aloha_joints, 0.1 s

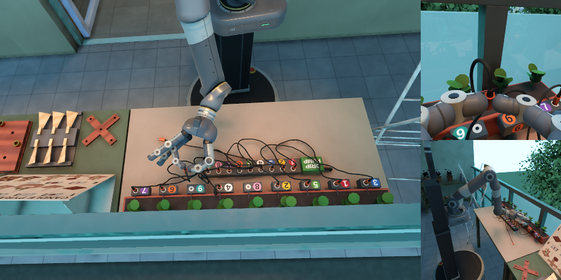R joints 36 46 17 127 32 -82 98, 671 -270 194, 84 -48 -23, -49 -87 3, 4, tips 0 -16 159, 30 108 170, 0 12 160, -30 95 176. Torso joints 741. Base. Camera 959 -177 1009, -42 0 -91, 14 99 -7
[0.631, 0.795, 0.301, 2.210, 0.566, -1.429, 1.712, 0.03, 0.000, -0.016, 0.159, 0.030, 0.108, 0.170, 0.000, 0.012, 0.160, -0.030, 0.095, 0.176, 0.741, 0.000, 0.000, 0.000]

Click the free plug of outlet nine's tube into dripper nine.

[0.603, 0.909, 0.303, 2.122, 0.608, -1.510, 1.723, 0.00, 0.000, 0.002, 0.146, 0.030, 0.108, 0.171, 0.000, -0.013, 0.145, -0.030, 0.095, 0.176, 0.741, 0.000, 0.000, 0.000]
